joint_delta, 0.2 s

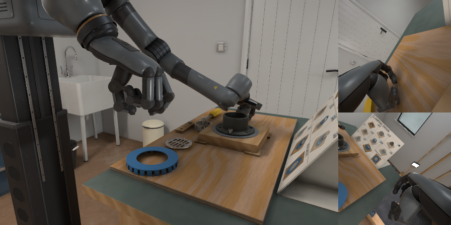R joints 80 86 -98 123 -131 41 -112, 482 -204 204, 1 0 -100, 99 16 1, 9, tips 17 29 107, 25 64 109, 6 44 75, -13 40 67. L joints 28 24 -31 49 -9 -83 92, 574 438 15, -22 24 -94, -34 -93 -16, 1, tips 17 -32 107, 25 -56 109, 6 -44 68, -13 -41 60. Torso joints 858. Base. Camera 690 -535 319, -41 87 -27, 91 42 0

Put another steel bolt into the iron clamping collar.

R500500500500500500500501t500500500i500500500m500500500r500500500 L500500500500500500500499t501497499i500503498m500500499r500500499 B500500500
